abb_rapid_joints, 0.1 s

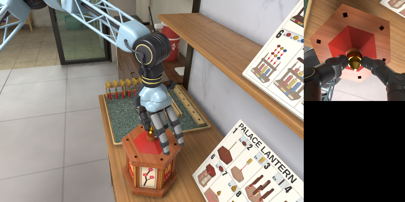R joints -10 50 -74 100 50 69 18, 583 -415 1029, 0 -5 -100, -9 -99 5, 20, tips 0 -23 175, 30 105 171, 0 21 177, -30 104 171. Torso joints 477. Base. Camera 174 -806 1533, 59 57 -57, 71 -70 3
MoveAbsJ [-9.8,50.1,-73.6,99.6,50.1,68.6,18.1], vmax, fine, tool0;
g_MoveTo 20.4;
Set_thumb [0.0,-22.6,174.8];
Set_index [30.3,104.7,171.2];
Set_middle [0.0,21.1,176.9];
Set_ring [-30.3,104.4,171.5];
Set_torso [477.5];
Set_base [0.0,0.0,0.0];

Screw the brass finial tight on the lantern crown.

MoveAbsJ [-10.4,52.4,-76.0,99.2,51.5,70.9,31.9], vmax, fine, tool0;
g_MoveTo 5.8;
Set_thumb [0.0,1.9,164.3];
Set_index [30.3,97.2,175.8];
Set_middle [0.0,-16.1,158.8];
Set_ring [-30.3,96.9,175.0];
Set_base [-0.1,0.0,0.0];
